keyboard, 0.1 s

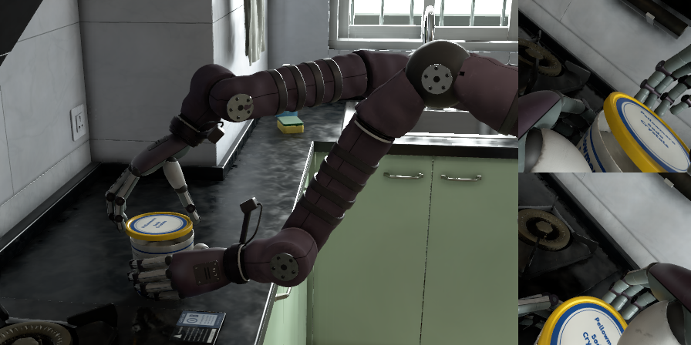R -179 479 1161, -2 100 -5, -97 -3 -25, 112, tips 15 -23 138, 21 104 141, 4 104 140, -12 98 136, -27 99 121. L -170 548 1153, -56 31 77, 81 1 58, 100, tips 15 19 139, 21 -96 141, 4 -95 141, -12 -94 137, -28 -93 121. Camera 611, 0 32 95, 100 1 0

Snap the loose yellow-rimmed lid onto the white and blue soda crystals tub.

R> x15 L> x15
